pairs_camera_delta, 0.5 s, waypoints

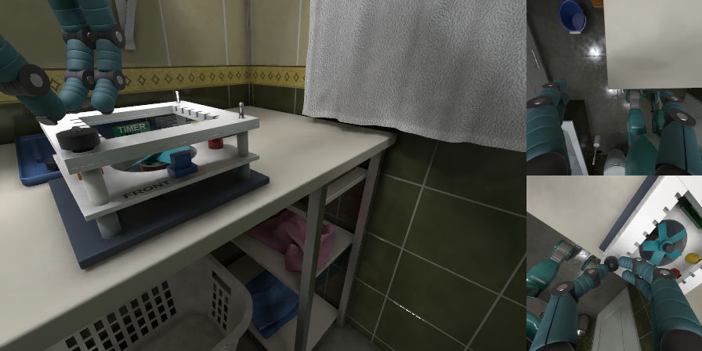R -142 -58 173, 0 90 44, 10 -44 89, 16, tips 0 -17 145, 12 13 145, -12 19 147. L -394 12 -40, 0 90 44, 76 -29 58, 126, tips 0 75 145, 12 -74 147, -12 -74 147. Base. Head -40 26. Camera 897, 0 -90 -44

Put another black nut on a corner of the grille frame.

R: position x=+9 y=-65 z=+112 rotation rx=+2.4 ry=-29.1 rz=-13.3 grip=+14 thumb thumb_x=+0 thumb_y=-6 thumb_z=+0 index index_x=+0 index_y=+9 index_z=+1 middle middle_x=+0 middle_y=+5 middle_z=+0 | L: position x=+0 y=+0 z=+0 | base forward=+0 left=+0 turn_left=+0.0
